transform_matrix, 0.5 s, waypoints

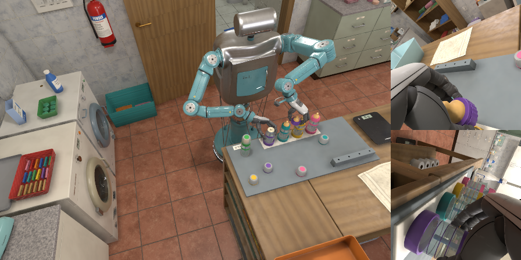R 486 -34 935, 87 14 -47, -17 99 -2, 45, tips 15 17 124, 21 76 125, 4 76 125. L 524 82 1056, 0 0 -100, -70 -72 0, 39, tips 15 -19 124, 21 -73 125, 4 -73 125. Base. Camera 1248 -567 2063, -64 9 -76, 25 96 -9
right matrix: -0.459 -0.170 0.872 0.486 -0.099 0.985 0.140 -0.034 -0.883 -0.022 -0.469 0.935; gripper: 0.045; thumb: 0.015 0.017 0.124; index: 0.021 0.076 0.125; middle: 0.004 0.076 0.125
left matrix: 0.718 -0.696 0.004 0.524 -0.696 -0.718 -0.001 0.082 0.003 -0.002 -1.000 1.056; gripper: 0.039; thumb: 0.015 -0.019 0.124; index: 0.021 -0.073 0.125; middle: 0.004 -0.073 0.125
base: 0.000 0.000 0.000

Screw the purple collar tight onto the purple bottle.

right matrix: -0.459 -0.170 0.872 0.486 -0.100 0.985 0.140 -0.034 -0.883 -0.023 -0.470 0.935; gripper: 0.030; thumb: 0.017 0.038 0.120; index: 0.021 0.063 0.123; middle: 0.004 0.069 0.124
left matrix: 0.856 -0.517 0.002 0.495 -0.517 -0.856 0.002 -0.026 0.001 -0.003 -1.000 1.056; gripper: 0.025; thumb: 0.016 -0.040 0.119; index: 0.020 -0.059 0.122; middle: 0.004 -0.065 0.122
